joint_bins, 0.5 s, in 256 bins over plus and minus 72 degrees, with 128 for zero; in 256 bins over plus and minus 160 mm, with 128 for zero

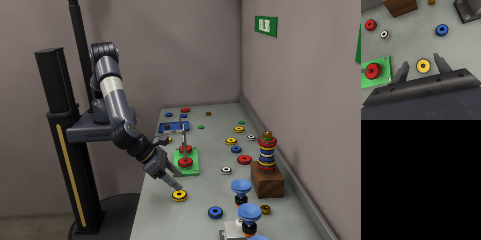R joints 68 66 57 50 52 81, 419 -544 71, 65 1 -76, 1 -100 0, 67. Torso joints 520. Base. Camera 487 -1329 580, -5 93 -36, 100 2 -9

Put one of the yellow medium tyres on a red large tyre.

128 135 129 135 119 122 156 128 128 128 128
